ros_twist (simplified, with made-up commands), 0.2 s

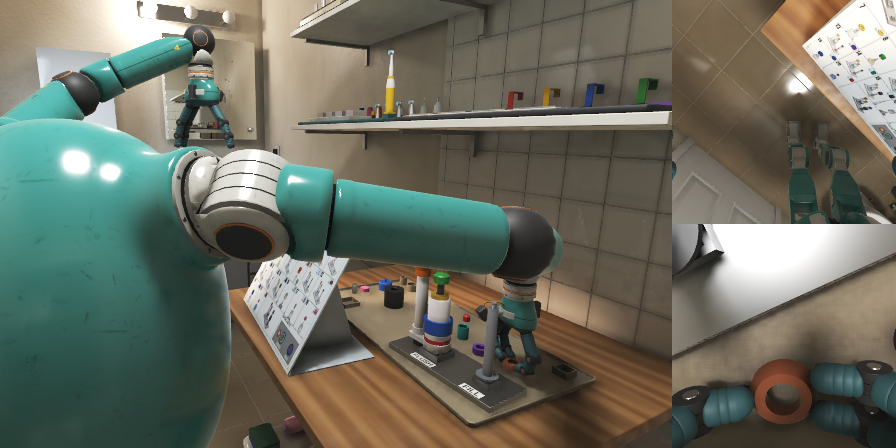R 457 -554 17, -1 -1 -100, 85 53 -1, 29, tips 0 -25 129, 12 22 130, -12 22 130. L 492 193 442, 0 0 -100, 0 -100 0, 126, tips 0 75 145, 12 -74 147, -12 -74 147. Base. Camera -388 -502 463, 91 35 -21, 36 -93 1

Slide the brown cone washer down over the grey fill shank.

right_twist: {linear: {x: 0.009, y: 0.016, z: 0.120}, angular: {x: 0.00, y: 0.00, z: 0.00}}
right_gripper: {position: 0.015}
right_thumb: {thumb_x: 0.000, thumb_y: 0.000, thumb_z: 0.000}
right_index: {index_x: 0.000, index_y: 0.000, index_z: 0.000}
right_middle: {middle_x: 0.000, middle_y: 0.000, middle_z: 0.000}
left_twist: {linear: {x: 0.000, y: 0.000, z: 0.000}, angular: {x: 0.00, y: 0.00, z: 0.00}}
left_gripper: {position: 0.126}
left_thumb: {thumb_x: 0.000, thumb_y: 0.000, thumb_z: 0.000}
left_index: {index_x: 0.000, index_y: 0.000, index_z: 0.000}
left_middle: {middle_x: 0.000, middle_y: 0.000, middle_z: 0.000}
cmd_vel: {linear: {x: 0.000, y: 0.000}, angular: {z: 0.00}}
